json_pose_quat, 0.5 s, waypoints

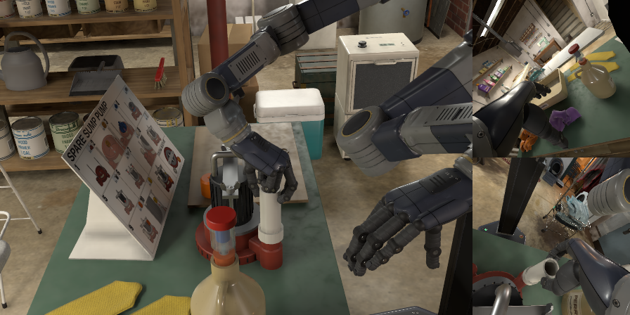R 462 62 182, 0 0 -100, -87 49 0, 35, tips 16 21 124, 24 71 125, 7 70 126, -10 43 56, -22 42 51. L 389 428 311, 26 8 -96, -96 1 -26, 96, tips 15 12 123, 21 -106 124, 4 -106 125, -13 -107 122, -28 -104 102. Base. Camera 670 916 789, -14 -85 -51, -98 19 -5
{"right": {"position": [0.462, 0.062, 0.182], "rotation": [0.001, 0.506, -0.863, -0.001], "gripper": 0.035, "thumb": [0.016, 0.021, 0.124], "index": [0.024, 0.071, 0.125], "middle": [0.007, 0.070, 0.126], "ring": [-0.010, 0.043, 0.056], "little": [-0.022, 0.042, 0.051]}, "left": {"position": [0.389, 0.428, 0.311], "rotation": [0.124, -0.699, 0.701, -0.064], "gripper": 0.096, "thumb": [0.015, 0.012, 0.123], "index": [0.021, -0.106, 0.124], "middle": [0.004, -0.106, 0.125], "ring": [-0.013, -0.107, 0.122], "little": [-0.028, -0.104, 0.102]}, "base": [0.000, 0.000, 0.000]}

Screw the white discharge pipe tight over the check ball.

{"right": {"position": [0.462, 0.062, 0.176], "rotation": [0.000, 0.421, -0.907, -0.001], "gripper": 0.020, "thumb": [0.017, 0.042, 0.119], "index": [0.022, 0.061, 0.123], "middle": [0.006, 0.058, 0.122], "little": [-0.021, 0.041, 0.051]}, "left": {"rotation": [0.122, -0.700, 0.701, -0.065]}}
